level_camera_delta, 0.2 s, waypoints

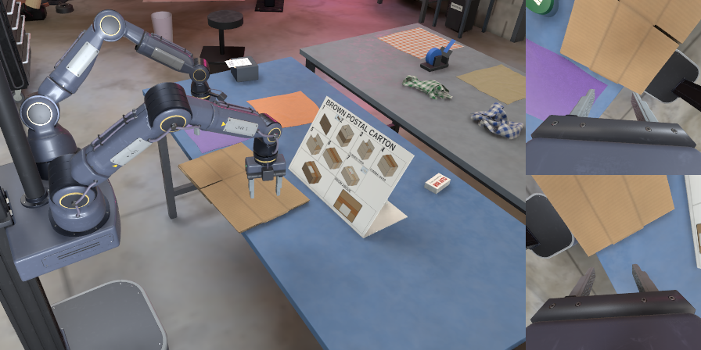R 13 927 1118, 0 100 0, 98 0 17, 68. L -209 943 1508, 0 100 0, -53 0 -85, 67. Base. Camera 1083, 0 61 79, 100 -1 0

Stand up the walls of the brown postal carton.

R519538513500483500498 L500533515500515500498 B500499500
